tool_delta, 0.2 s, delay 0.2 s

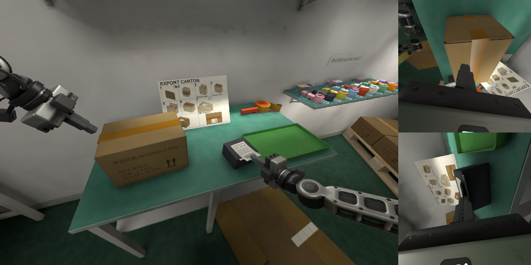R 227 435 351, -39 33 86, 14 94 -30, 0. L -329 253 317, 36 90 25, -14 -22 97, 0. Base. Head -8 40. Camera 526, 0 64 76, 100 0 0

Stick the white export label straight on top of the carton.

R500461459499499500500 L499499499500500500501 B500500500 E500500
